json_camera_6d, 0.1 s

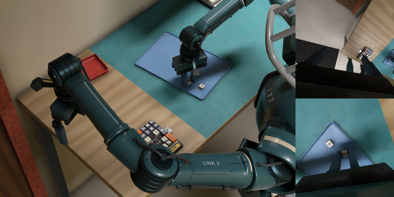R 144 -65 1742, 2 63 78, -92 31 -22, 23. L -184 65 1276, 2 62 78, 48 -69 54, 110. Base. Camera 1340, -2 -62 -78
{"right": {"position": [0.144, -0.065, 1.742], "rotation": [0.383, 0.715, -0.585, -0.924, 0.312, -0.223], "gripper": 0.023}, "left": {"position": [-0.184, 0.065, 1.276], "rotation": [-0.877, -0.365, 0.312, 0.480, -0.690, 0.541], "gripper": 0.110}, "base": [0.000, 0.000, 0.000]}

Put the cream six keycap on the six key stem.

{"right": {"position": [0.144, -0.063, 1.744], "rotation": [0.382, 0.715, -0.585, -0.924, 0.311, -0.223], "gripper": 0.023}, "left": {"position": [-0.184, 0.065, 1.276], "rotation": [-0.877, -0.365, 0.312, 0.480, -0.691, 0.541], "gripper": 0.110}, "base": [0.000, 0.000, 0.000]}
